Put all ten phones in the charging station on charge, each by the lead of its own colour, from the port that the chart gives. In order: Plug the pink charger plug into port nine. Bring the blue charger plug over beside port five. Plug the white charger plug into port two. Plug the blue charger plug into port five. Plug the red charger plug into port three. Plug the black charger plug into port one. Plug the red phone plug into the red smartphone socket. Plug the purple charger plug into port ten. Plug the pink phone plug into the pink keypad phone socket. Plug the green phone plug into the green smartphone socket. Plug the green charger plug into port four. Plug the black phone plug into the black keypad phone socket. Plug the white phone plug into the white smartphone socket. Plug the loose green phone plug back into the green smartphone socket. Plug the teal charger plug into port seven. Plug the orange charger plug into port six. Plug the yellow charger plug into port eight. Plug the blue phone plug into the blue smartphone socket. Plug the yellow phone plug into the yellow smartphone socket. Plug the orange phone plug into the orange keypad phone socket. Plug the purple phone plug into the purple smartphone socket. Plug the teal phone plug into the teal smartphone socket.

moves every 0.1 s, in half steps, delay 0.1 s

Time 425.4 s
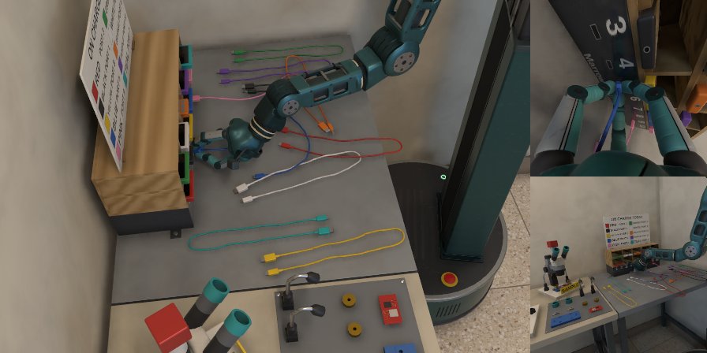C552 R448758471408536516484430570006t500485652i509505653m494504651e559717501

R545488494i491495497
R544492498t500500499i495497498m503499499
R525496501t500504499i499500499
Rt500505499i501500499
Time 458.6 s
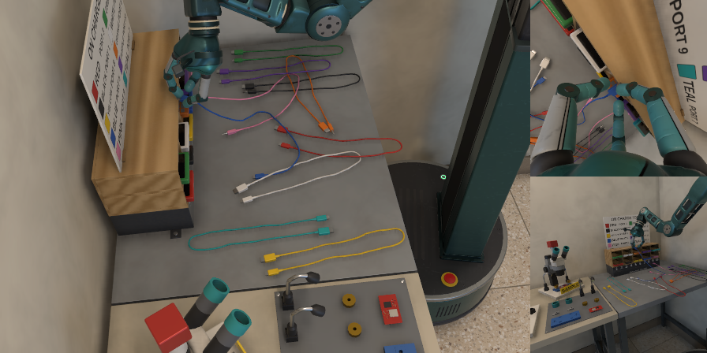C552 R444716472455589496447477582022t500476652i505503650m474515652e519690499

Ri509505504
Ri509505504
R498502501499492502500i508505503
R497500503500480506500i503502501
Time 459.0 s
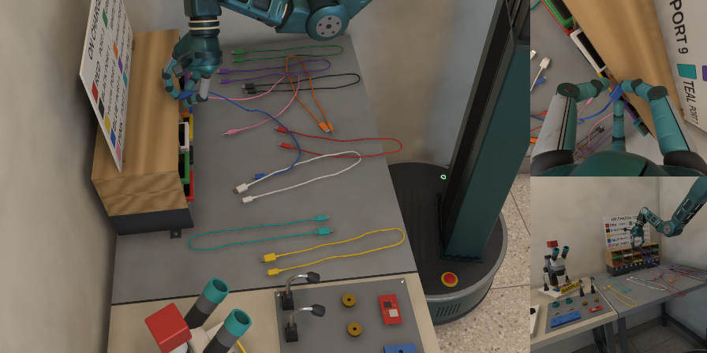C552 R444716472455589495447477582030t500476652i514508654m474515652e519690500

R499502504500470508500i497498499
R497502503498472508500i494497498
R498502501498484506500m499501501
Ri497498499
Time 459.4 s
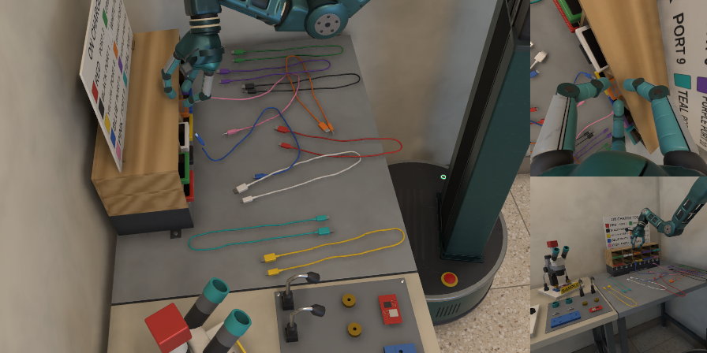C552 R443716473452586486434475571029t500476652i513507653m474515652e518690502

R500500500500500500500
hold
hold
hold
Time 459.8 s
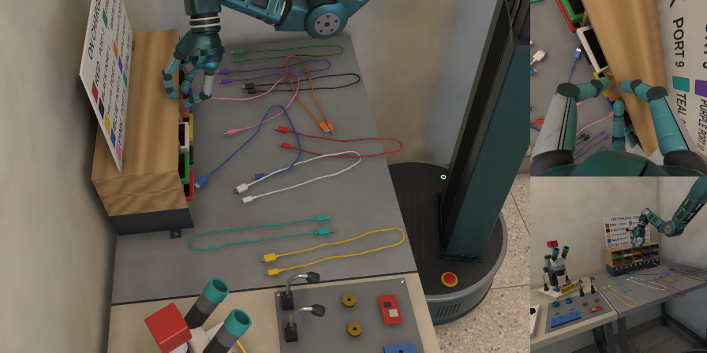C552 R443717473451586485434475570028t500476652i511506653m473516653e518690502

hold
hold
hold
hold
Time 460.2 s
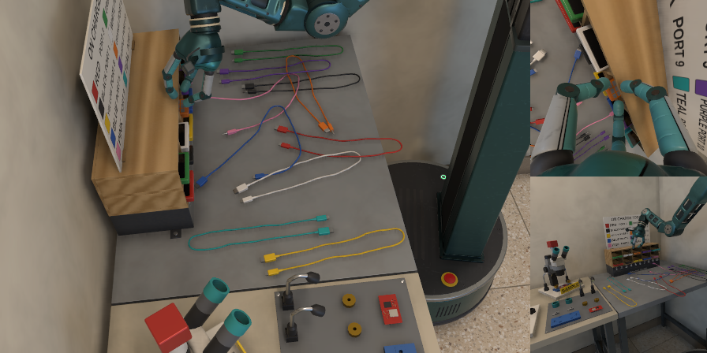C552 R443717473452586486434475570028t500476652i511506653m473516653e518690502

hold
hold
R501500498
hold
hold
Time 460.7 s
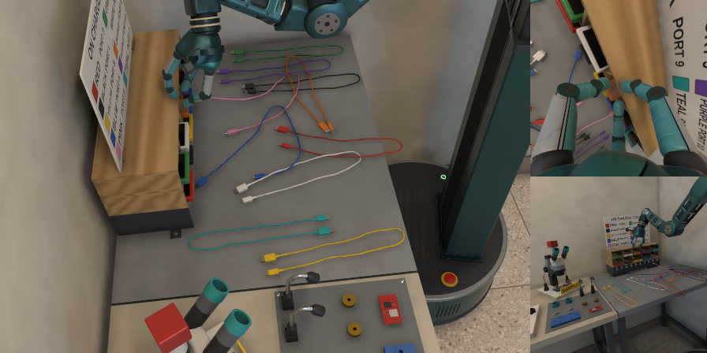C552 R443716472451586486434475570028t500476652i511506653m473516653e518690501

hold
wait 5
R508498500497506510500t500505500i502501500m505497500
R516496500495514517500m510494500
R521496500494516521500t500505500m511494500
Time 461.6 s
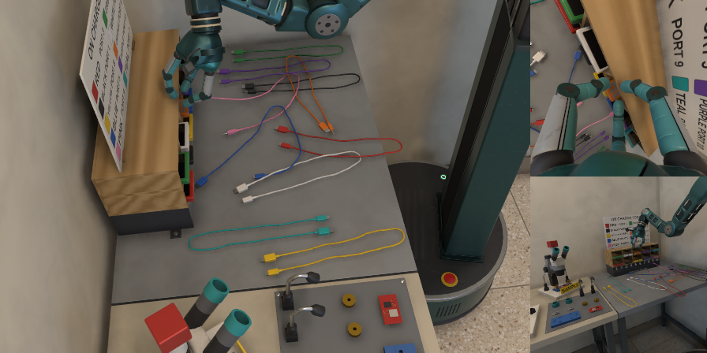C552 R444716472447584486437473573025t500479652i511507653m475514653e523694502

R521494498496516522500t500505500m510494500
R519496497496516522500t500504500m505497499
R517498499496514520500t500501500i498499499
R510498501498508514500t500504498i494496497m506497497
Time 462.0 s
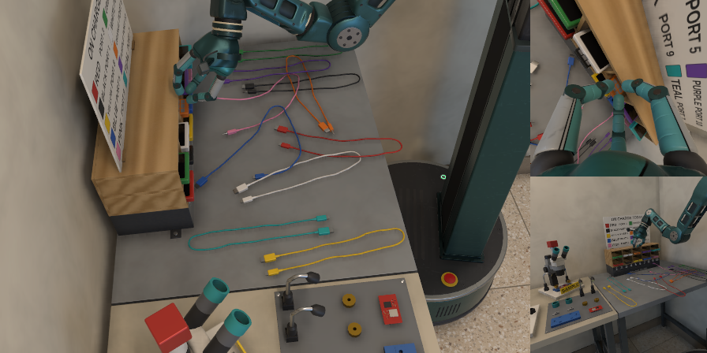C552 R448715472434574490451467581014t500485652i513507653m486508652e534702502

Rt500501500i500500499m501499500
R500500500i502501501
hold
hold
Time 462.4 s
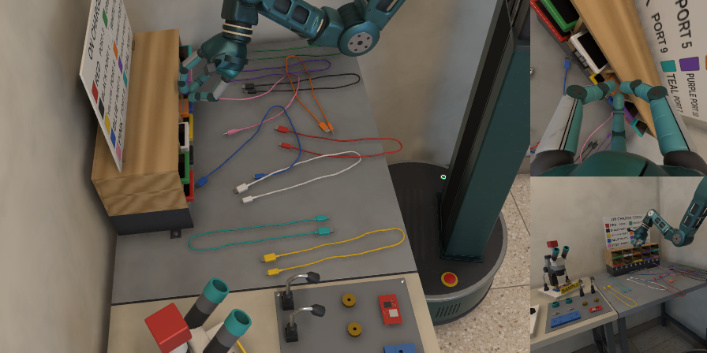C552 R448715472430571492454465582011t500486652i511507652m488507652e535703502

hold
R511500499501494502500
R520504495501484504500
R521532493501468511500
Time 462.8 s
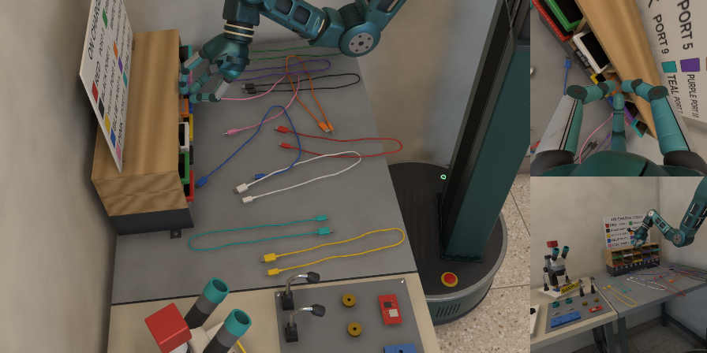C552 R451715472430570488451464579012t500486652i512507653m488507652e537704502

R515560492500456515500
R510574494499452518500
R505570495496452520500
R505568495493456519500
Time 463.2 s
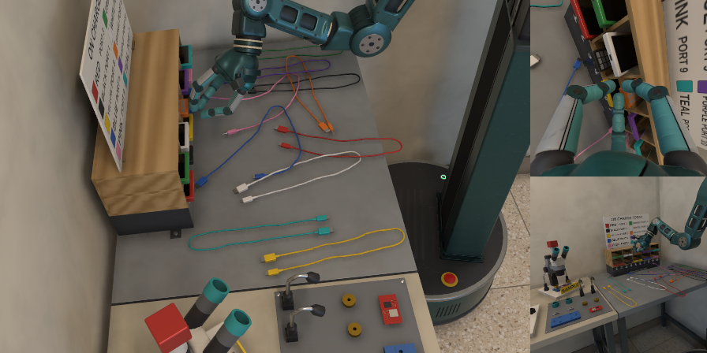C552 R453729470429561464432457560012t500486652i512507653m488507652e544708507

R504566493489458518500
R504572493487460515500
R504574493486464513500
R504572495486474504500
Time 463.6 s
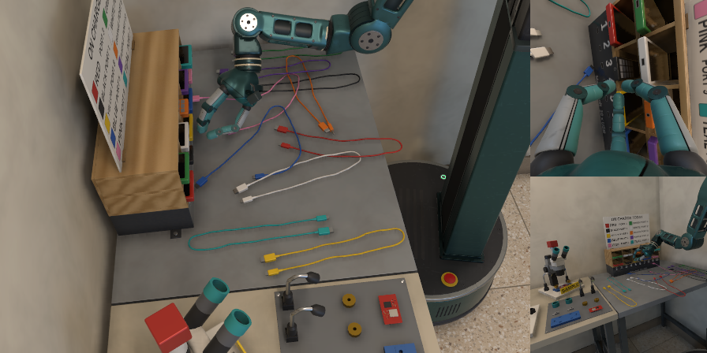C552 R454746467439547437422454541012t500486652i512507653m488507652e543707510

R503560497490486499500
R503534497497494497500
R502512499
hold
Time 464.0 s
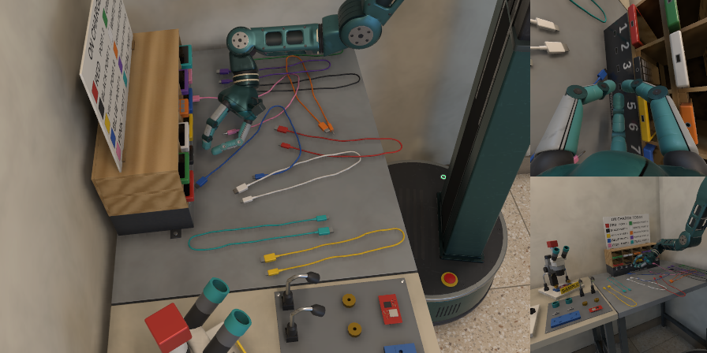C552 R455752467442546433419456539012t500486652i512507653m488507652e539706511

hold
hold
R500508500e498508499
R500516500e498518499
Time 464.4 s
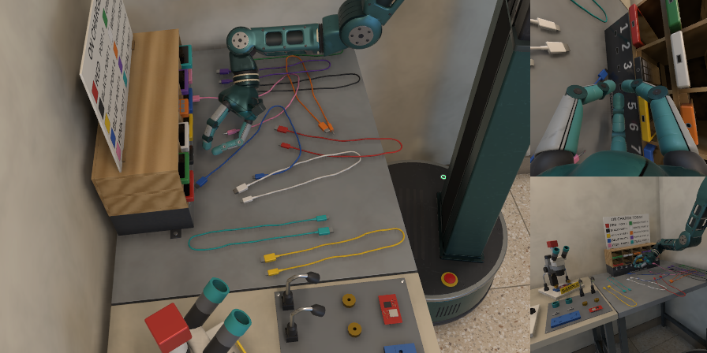C552 R455752467442546433419456539012t500486652i512507653m488507652e539706511

R500518500e500520500
R500510500e500512500
Re500504500
hold
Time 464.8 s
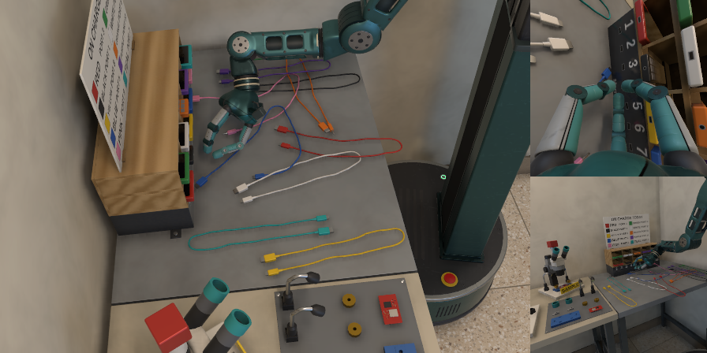C552 R455755467442546433419456539012t500486652i512507653m488507652e539709511

hold
Rt500496499i502501500m497502500
hold
Rt500496500
Rt500494501m497502500
Rm497502500
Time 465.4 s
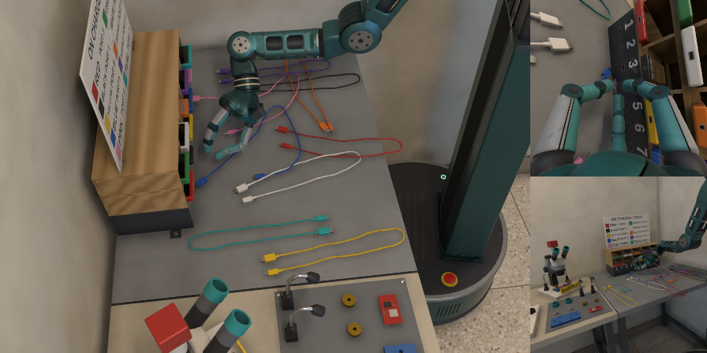C552 R455755467442547433419456539019t500480652i514508653m484509652e539709511

Rm496502500
Rm496502500
hold
hold
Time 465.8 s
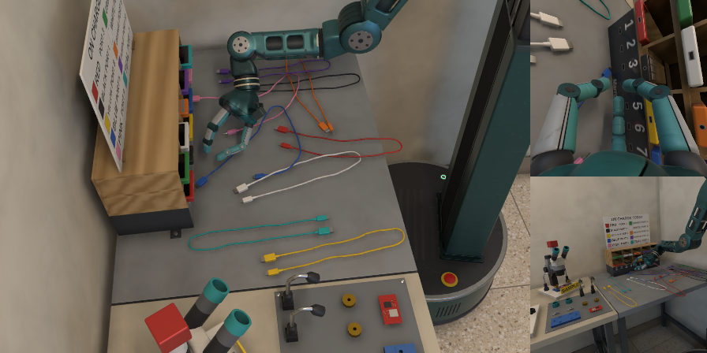C552 R455755467442547433419456539025t500477653i514508653m480511652e539709511

hold
R490512483
R481524464
R476528452
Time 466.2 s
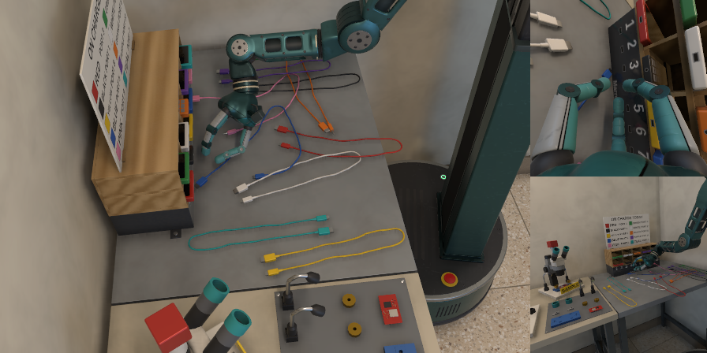C552 R453757463442546433419456539025t500477653i514508653m479512652e536707509

R477528456
R485522471
R493516488
R497514497
